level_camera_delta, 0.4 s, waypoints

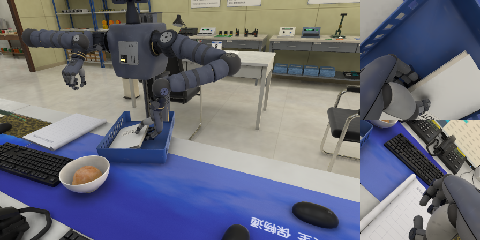R -475 318 1010, 0 100 0, -25 0 -97, 9, tips 17 30 106, 18 64 107, 6 43 74, -10 40 66, -21 39 59. L -178 464 826, -81 58 6, -58 -82 4, 16, tips 14 -30 124, 18 -61 124, 4 -61 125, -12 -61 122, -28 -62 110. Camera 510, -1 44 90, 100 3 0

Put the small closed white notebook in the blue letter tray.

R500500500500500500499t500500500i500500500m500500500r500500500l500500499 L504508500498500485528t501514500i502485501m500485500r500484500l501475498
